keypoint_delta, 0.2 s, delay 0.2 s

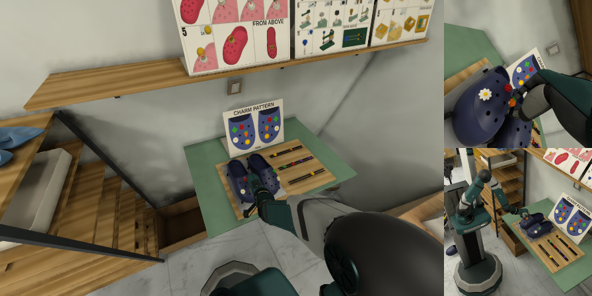R 152 670 334, 19 90 39, -30 -33 90, 11, tips 14 27 124, 16 63 126, 7 44 70. Base. Head 70 50. Camera 1618, 0 77 64, 100 0 0

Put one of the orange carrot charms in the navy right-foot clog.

R499506501496496510502503490t501504500i501496499m500500501 B500500500
